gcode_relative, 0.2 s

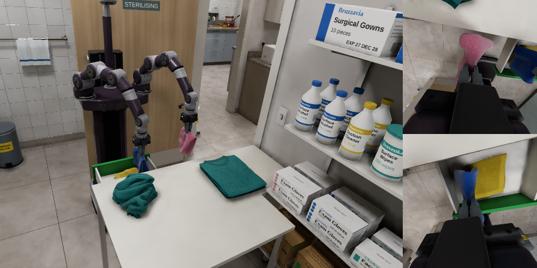R 481 30 867, -1 -1 -100, -1 -100 1, 7. L 504 326 980, -1 0 -100, -1 -100 0, 11. Base. Camera 1825 -456 1815, -73 49 -48, 51 86 10

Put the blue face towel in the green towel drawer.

T1 G91 G1 X-0.4 Y-17.6 Z-14.2 A0.0 B0.0 C0.0 S5.0
T2 G91 G1 X0.0 Y0.0 Z0.0 A0.0 B0.0 C0.0 S0.3
